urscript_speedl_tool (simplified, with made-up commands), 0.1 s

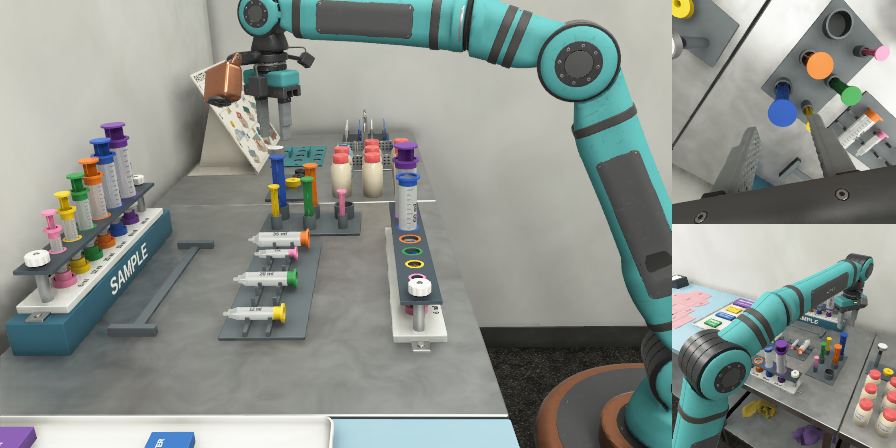R -130 243 1143, 0 100 0, 76 0 -65, 47. Camera 430, -1 36 93, 100 4 0

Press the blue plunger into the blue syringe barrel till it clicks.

speedl(in_tool([0.005, -0.002, 0.085, 0.00, 0.00, 0.00]), a=5)
rq_move(146)
